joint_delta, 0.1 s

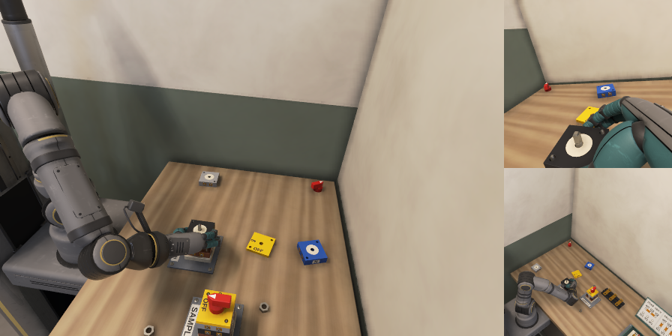R joints -34 -2 -74 134 69 70 -61, 376 -22 913, -1 83 -56, 100 0 -1, 50, tips 12 8 104, 17 71 105, 3 71 105. Torso joints 414. Base. Camera 526 -449 1402, -8 82 -57, 99 13 6

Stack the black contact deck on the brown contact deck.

R502537494505528524474485t503529495i500482497m500490498 B500500500
